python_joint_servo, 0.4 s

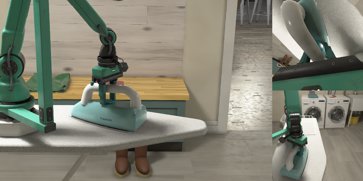R joints 36 9 133 39 -134, 254 -187 968, 0 0 -100, -99 -14 0, 42. Camera -750 -1281 1475, 69 66 -30, 69 -72 2
arm.servo_j([0.633, 0.150, 2.313, 0.679, -2.343])
arm.gripper.move(0.042)

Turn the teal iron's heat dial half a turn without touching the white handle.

arm.servo_j([0.633, 0.150, 2.313, 0.679, -2.512])
arm.gripper.move(0.056)
